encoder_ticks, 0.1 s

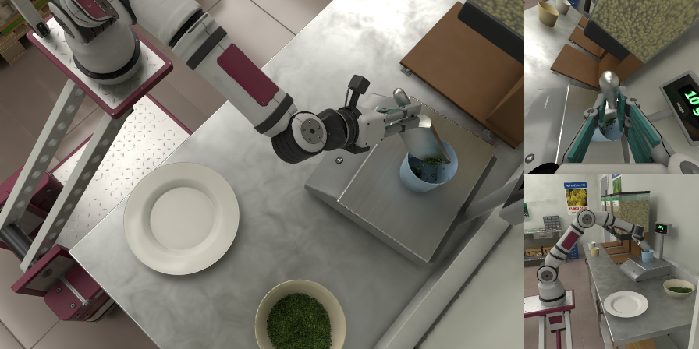R joints 91 35 6 80 73 55 33, 488 -680 313, 83 -37 -42, -4 -79 62, 17. Torso joints 430. Camera 33 -741 1115, 23 21 -95, 68 -73 0
3085,2448,2112,2953,2875,2677,2429,17,430

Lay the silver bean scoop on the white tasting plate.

3101,2432,2134,3012,2961,2634,2392,0,430
